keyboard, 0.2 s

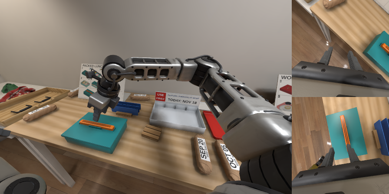R -182 251 306, -44 89 12, 25 0 97, 40. L -521 278 224, -16 84 52, 96 0 30, 49. Base. Camera 1288, 0 49 87, 100 0 0

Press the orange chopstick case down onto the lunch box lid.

R> d4 r3 s3
